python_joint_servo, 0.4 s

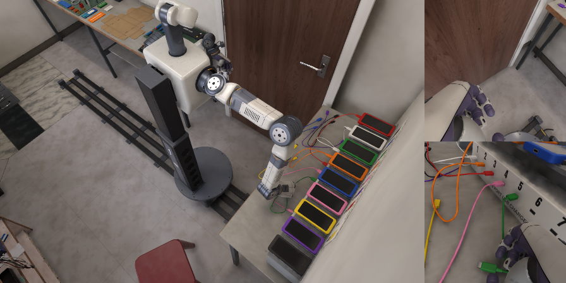R joints 119 86 129 90 -76 -63 -136, 104 -612 791, 26 27 -93, 72 -69 0, 12, tips 17 27 106, 17 66 107, 6 43 75, -10 40 66, -21 39 59. L joints 15 27 -27 126 52 -96 54, 365 63 946, -51 -44 -74, -86 21 46, 14, tips 17 -26 106, 17 -67 108, 7 -43 74, -10 -40 66, -21 -39 60. Torso joints 768. Base. Camera -448 -852 2104, 31 45 -84, 72 -69 -10
right.servo_j([2.070, 1.493, 2.260, 1.577, -1.324, -1.096, -2.368])
right.gripper.move(0.012)
right.move_thumb(0.017, 0.027, 0.106)
right.move_index(0.017, 0.066, 0.107)
right.move_middle(0.006, 0.043, 0.075)
right.move_ring(-0.010, 0.040, 0.066)
right.move_little(-0.021, 0.039, 0.059)
left.servo_j([0.257, 0.473, -0.472, 2.203, 0.906, -1.680, 0.948])
left.gripper.move(0.014)
left.move_thumb(0.017, -0.026, 0.106)
left.move_index(0.017, -0.067, 0.108)
left.move_middle(0.007, -0.043, 0.074)
left.move_ring(-0.010, -0.040, 0.066)
left.move_little(-0.021, -0.039, 0.060)
torso.move(0.768)
base.move(0.000, 0.000, 0.000)

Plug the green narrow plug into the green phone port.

right.servo_j([2.098, 1.557, 2.300, 1.521, -1.372, -1.027, -2.380])
right.gripper.move(0.013)
right.move_thumb(0.017, 0.028, 0.105)
right.move_ring(-0.010, 0.040, 0.067)
left.servo_j([0.259, 0.470, -0.475, 2.201, 0.903, -1.682, 0.949])
left.gripper.move(0.015)
left.move_thumb(0.017, -0.026, 0.107)
left.move_middle(0.007, -0.043, 0.075)
left.move_little(-0.021, -0.039, 0.059)
